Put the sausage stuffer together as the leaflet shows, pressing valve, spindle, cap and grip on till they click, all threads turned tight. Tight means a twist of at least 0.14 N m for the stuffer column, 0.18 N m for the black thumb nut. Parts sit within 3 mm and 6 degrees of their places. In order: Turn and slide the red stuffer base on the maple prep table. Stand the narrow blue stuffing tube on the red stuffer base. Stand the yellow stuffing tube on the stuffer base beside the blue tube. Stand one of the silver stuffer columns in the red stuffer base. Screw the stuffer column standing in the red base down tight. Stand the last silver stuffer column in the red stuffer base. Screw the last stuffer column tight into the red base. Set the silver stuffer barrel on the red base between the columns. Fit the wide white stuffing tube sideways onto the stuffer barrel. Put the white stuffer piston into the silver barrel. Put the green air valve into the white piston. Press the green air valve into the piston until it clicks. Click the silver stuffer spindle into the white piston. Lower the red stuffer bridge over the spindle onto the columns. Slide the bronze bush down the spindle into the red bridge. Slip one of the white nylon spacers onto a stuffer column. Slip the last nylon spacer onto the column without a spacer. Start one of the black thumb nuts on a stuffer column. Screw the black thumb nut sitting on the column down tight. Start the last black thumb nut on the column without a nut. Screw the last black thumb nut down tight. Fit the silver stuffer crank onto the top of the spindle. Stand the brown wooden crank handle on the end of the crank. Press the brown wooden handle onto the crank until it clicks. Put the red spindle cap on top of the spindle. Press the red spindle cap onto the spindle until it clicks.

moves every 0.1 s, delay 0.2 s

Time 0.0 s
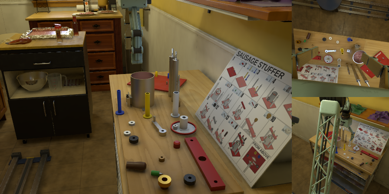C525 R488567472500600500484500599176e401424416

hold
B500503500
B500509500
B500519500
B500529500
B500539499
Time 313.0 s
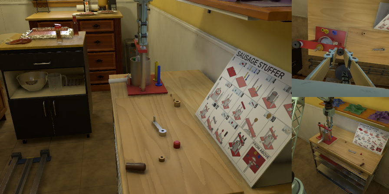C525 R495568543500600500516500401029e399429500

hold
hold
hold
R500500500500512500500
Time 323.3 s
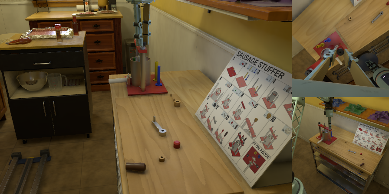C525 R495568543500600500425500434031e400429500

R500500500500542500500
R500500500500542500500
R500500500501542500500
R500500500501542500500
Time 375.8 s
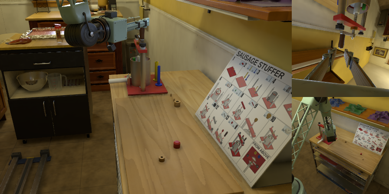C525 R494549545559500581419496559036e414435473

hold
hold
hold
hold
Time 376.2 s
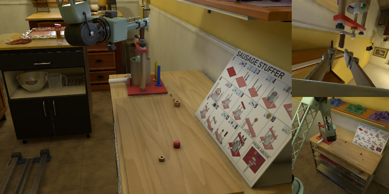C525 R494549545559500581419496559019e414435473

hold
R500501500
R500502500
R500504500
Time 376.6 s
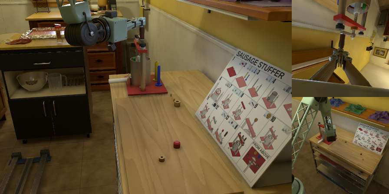C525 R494549545559500581419496559000e414435473

R500505500
R501505500
R500507500
R500509501
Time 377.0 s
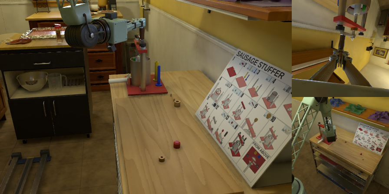C525 R494550545559500581419496559000e415436473

R500510501
R500512501
hold
hold
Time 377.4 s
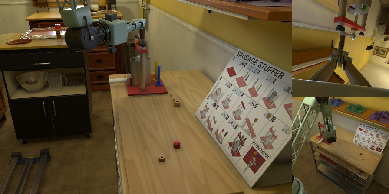C525 R494550545559497581419496559000e417438473

R500508502
R500504502
R500500502
R500495502499500501500
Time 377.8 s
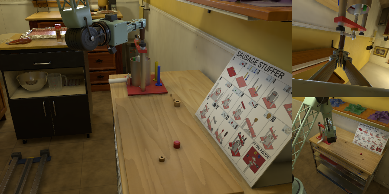C525 R494550545559499581419496559000e416437473

R500489500
R501484496499501500540
R504485484496505501540
R508492471493508502540
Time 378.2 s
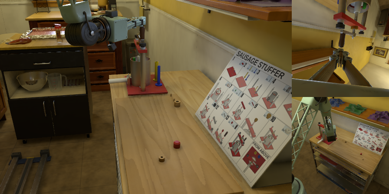C525 R495545544560501580420497560000e412433472

R511504459490511505540
R513516452488514509540
R513522451487515511540
R514525451485516512540
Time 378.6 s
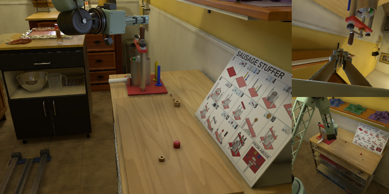C525 R498547529570514571429499570000e401424466

R514528451485517514533
R512528451485517516500
R513529451485518517500
R513529452486518518500
